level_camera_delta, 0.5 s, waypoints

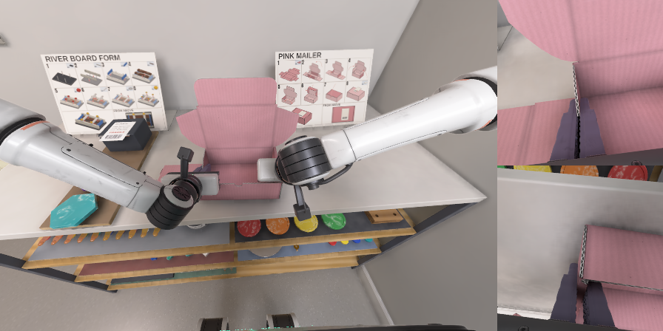R 86 384 330, 1 81 59, -100 2 -1, 8. L -140 397 375, -1 52 86, 100 -1 1, 2. Base. Camera 421, 0 72 70, 100 0 0

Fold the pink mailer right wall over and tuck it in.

R500500502500502498515 L500500501500500500515 B500500500
